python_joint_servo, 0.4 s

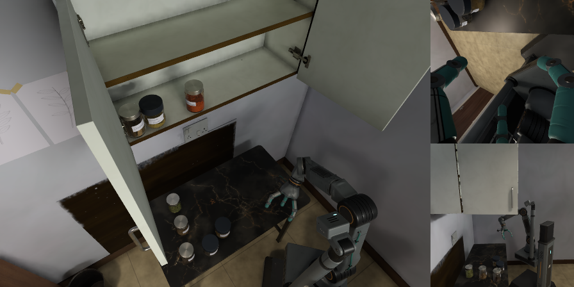R joints -34 9 109 0 101 72, 245 283 238, -55 25 -80, 8 -94 -35, 122, tips 0 -69 147, 60 35 147, -60 35 147. Torso joints 356. Camera -375 459 1461, 61 15 -78, 23 -97 0
arm.servo_j([-0.597, 0.162, 1.911, -0.003, 1.769, 1.262])
arm.gripper.move(0.122)
arm.move_thumb(0.000, -0.069, 0.147)
arm.move_index(0.060, 0.035, 0.147)
arm.move_middle(-0.060, 0.035, 0.147)
torso.move(0.356)

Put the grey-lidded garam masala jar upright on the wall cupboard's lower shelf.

arm.servo_j([-0.585, 0.219, 2.052, 0.428, 1.558, 0.957])
